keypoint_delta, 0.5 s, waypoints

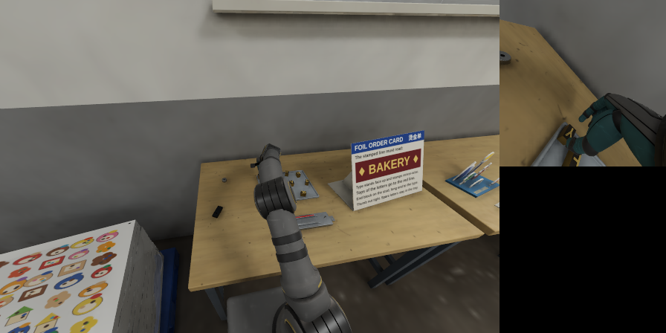R 55 575 667, -1 100 0, -20 0 98, 20, tips 13 16 105, 13 62 106, 5 36 62. Base. Camera 626, 0 63 78, 100 0 0

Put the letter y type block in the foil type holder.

R499522497503501497500501505t500500500i500500500m500500499 B500500500
